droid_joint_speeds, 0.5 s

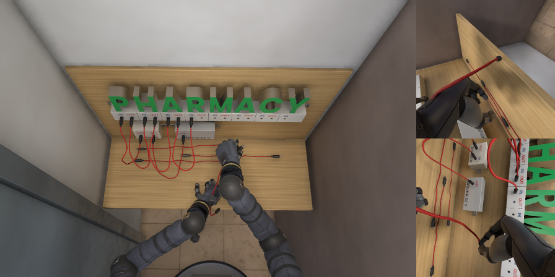R joints 42 -3 -33 111 -13 -99 -30, 591 -72 226, 50 -55 -67, 75 66 2, 1, tips 15 34 124, 17 55 126, 6 45 62, -10 43 56, -22 42 51. L joints 23 17 -48 122 0 -79 -45, 507 42 68, 75 36 -56, -25 93 26, 16, tips 15 -25 124, 15 -68 126, 6 -44 74, -10 -41 66, -22 -39 60. Torso joints 702. Base. Camera 190 21 1287, 39 1 -92, 2 -100 0

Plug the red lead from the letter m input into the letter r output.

[0.00, 0.15, -0.06, 0.02, 0.05, -0.01, 0.19, 1.00, -0.001, -0.002, 0.000, 0.000, 0.000, 0.000, 0.000, 0.000, 0.000, 0.000, 0.000, 0.000, 0.000, 0.000, 0.000, 0.00, 0.00, 0.00, 0.00, 0.00, 0.00, 0.00, 0.83, 0.000, 0.000, 0.000, 0.000, 0.000, 0.000, 0.000, 0.000, 0.000, 0.000, 0.000, 0.000, 0.000, 0.000, 0.000, 0.001, 0.000, 0.000, 0.000]
